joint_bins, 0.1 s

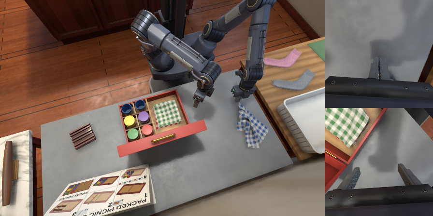R joints -19 29 12 83 -22 79 -8, 464 -65 975, -1 3 -100, -69 73 3, 90. L joints -17 29 -15 103 -19 41 9, 493 194 835, 17 -1 -98, 13 99 1, 2. Torso joints 409. Base. Camera 758 -345 1730, -36 10 -93, 30 95 -2

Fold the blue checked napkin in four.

126 132 126 122 130 127 140 208 120 123 123 139 124 120 142 1 128 128 128 128
